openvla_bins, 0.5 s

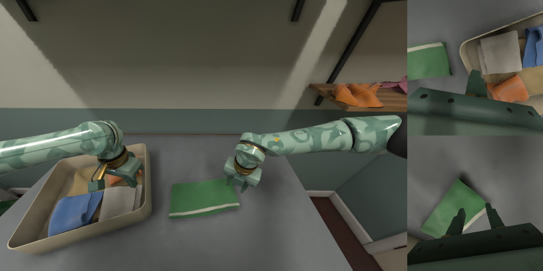R 119 189 510, -6 74 67, 89 35 -30, 46. L -239 163 460, 4 77 64, -97 -13 22, 0. Base. Head 0 40. Camera 560, 0 -77 -64

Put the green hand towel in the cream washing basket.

127 127 132 130 98 106 107 189 127 133 127 114 112 0 128 128 128 128 128
